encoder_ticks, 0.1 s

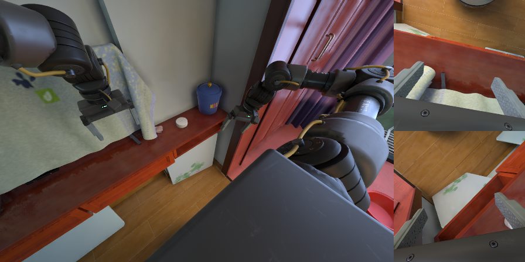R joints 42 94 -44 124 -67 11 151, 357 -472 138, 18 31 -93, 43 83 36, 110. L joints 134 -14 -133 82 -39 49 -168, 526 -37 285, 0 0 -100, 0 100 0, 110. Torso joints 681. Camera 112 -50 611, 53 -42 -73, -62 -79 0
2523,3121,1545,3458,1280,2171,3763,110,3577,1894,530,2982,1609,2608,135,110,681

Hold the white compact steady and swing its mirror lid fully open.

2557,3033,1507,3428,1255,2134,3764,110,3573,1894,529,2984,1610,2603,136,110,684
